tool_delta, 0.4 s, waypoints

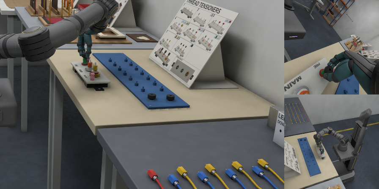R -170 401 1645, 0 100 1, -56 -1 83, 23, tips 12 22 105, 20 57 106, 6 57 105. Base. Camera 470, 3 31 95, 100 -8 0

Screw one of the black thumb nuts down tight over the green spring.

R500500499501500504482t501510497i500495499m500495499 B500500500
